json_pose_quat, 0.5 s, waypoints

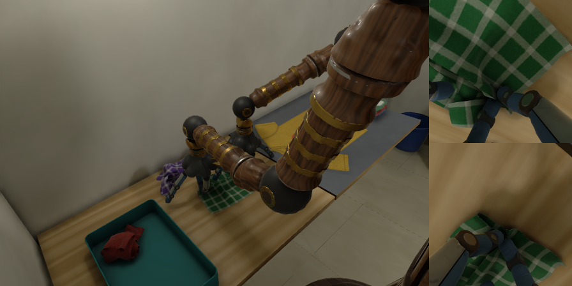R 619 3 20, 0 0 -100, -98 21 0, 0, tips 0 -8 179, 137 0 165, 1 10 180, -137 0 165. L 634 209 20, 0 0 -100, -97 26 0, 0, tips 0 7 181, 140 0 163, 0 -11 181, -140 0 163. Base. Camera -43 625 778, 67 -48 -57, -63 -78 -8
{"right": {"position": [0.619, 0.003, 0.020], "rotation": [0.002, -0.628, 0.778, 0.001], "gripper": 0.000, "thumb": [0.000, -0.008, 0.179], "index": [0.137, 0.000, 0.165], "middle": [0.001, 0.010, 0.180], "ring": [-0.137, 0.000, 0.165]}, "left": {"position": [0.634, 0.209, 0.020], "rotation": [0.002, -0.608, 0.794, -0.001], "gripper": 0.000, "thumb": [0.000, 0.007, 0.181], "index": [0.140, 0.000, 0.163], "middle": [0.000, -0.011, 0.181], "ring": [-0.140, 0.000, 0.163]}, "base": [0.000, 0.000, 0.000]}

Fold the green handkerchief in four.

{"right": {"position": [0.619, 0.002, 0.022], "rotation": [0.001, -0.628, 0.778, 0.000], "thumb": [0.000, 0.023, 0.155], "index": [0.122, 0.000, 0.173], "middle": [0.000, -0.036, 0.141], "ring": [-0.122, 0.000, 0.175]}, "left": {"position": [0.634, 0.209, 0.022], "rotation": [0.001, -0.609, 0.793, 0.000], "thumb": [0.000, -0.029, 0.155], "index": [0.125, 0.000, 0.173], "middle": [0.000, 0.037, 0.140], "ring": [-0.124, 0.000, 0.173]}}
